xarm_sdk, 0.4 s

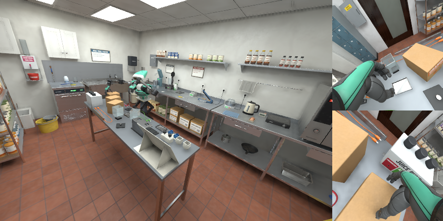R 530 -275 1033, -32 -1 -95, 95 2 -32, 90, tips 15 -6 124, 24 100 125, 6 100 125, -10 40 66, -21 39 60. L 472 375 1195, 2 -13 -99, -99 -17 0, 31, tips 15 -24 124, 24 -69 126, 6 -69 125, -10 -40 66, -22 -39 60. Base. Camera 1372 1922 1679, -68 -62 -38, -70 71 9
right.set_servo_cartesian([530.1, -275.4, 1033.1, -161.2, -0.1, 91.4])
right.set_gripper_position(801)
right.move_thumb(15.1, -5.8, 124.3)
right.move_index(24.1, 99.6, 125.3)
right.move_middle(6.0, 99.6, 125.3)
right.move_ring(-10.1, 40.1, 65.9)
right.move_little(-21.1, 39.3, 59.6)
left.set_servo_cartesian([471.9, 374.6, 1194.5, -179.8, -7.6, -80.3])
left.set_gripper_position(270)
left.move_thumb(15.1, -23.8, 124.2)
left.move_index(23.6, -69.5, 125.5)
left.move_middle(5.8, -69.2, 125.3)
left.move_ring(-10.1, -40.0, 66.4)
left.move_little(-21.6, -39.5, 59.6)
base.move(0.0, 0.0, 0.0)

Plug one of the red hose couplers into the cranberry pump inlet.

right.set_servo_cartesian([519.4, -276.1, 1033.0, -161.2, -0.1, 91.4])
right.set_gripper_position(795)
right.move_thumb(15.1, -5.7, 124.2)
right.move_middle(6.0, 99.4, 125.3)
right.move_ring(-10.1, 40.2, 65.6)
right.move_little(-20.8, 39.3, 59.6)
left.set_servo_cartesian([471.7, 374.7, 1194.6, -179.9, -7.6, -80.3])
left.set_gripper_position(275)
left.move_thumb(15.2, -23.2, 124.4)
left.move_index(23.8, -69.2, 125.7)
left.move_middle(5.8, -69.4, 125.4)
left.move_ring(-10.1, -40.1, 66.6)
left.move_little(-21.4, -39.5, 59.6)
